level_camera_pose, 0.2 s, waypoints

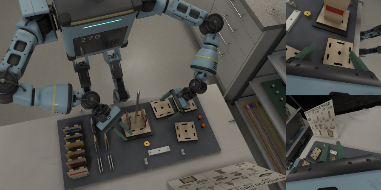R 0 995 429, 73 47 -49, -65 27 -71, 22. L 204 1186 668, -66 71 -23, -34 0 94, 110. Base. Camera 1250, 6 84 53, 100 -7 0
R500749357573547451435527429022 L551797417434571477466500594110 B500500500

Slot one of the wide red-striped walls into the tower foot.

R500748352581542459447523419022
